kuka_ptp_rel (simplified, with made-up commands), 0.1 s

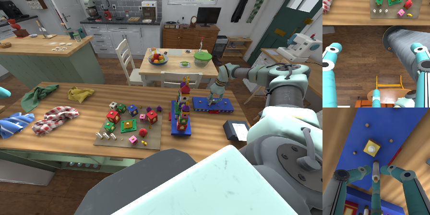R joints 90 71 -119 67 -99 76 1, 435 -617 97, 0 0 -100, -87 49 0, 22, tips 0 -20 146, 16 9 146, -17 9 146. L joints 136 49 -94 104 -109 145 -86, 371 258 532, 0 0 -100, 0 -100 0, 142, tips 0 82 147, 71 -41 147, -71 -41 147. Torso joints 499. Base. Head -26 49. Camera 95 -36 671, 58 -28 -76, -44 -90 0

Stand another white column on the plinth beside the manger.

R: GRIP(27.5)
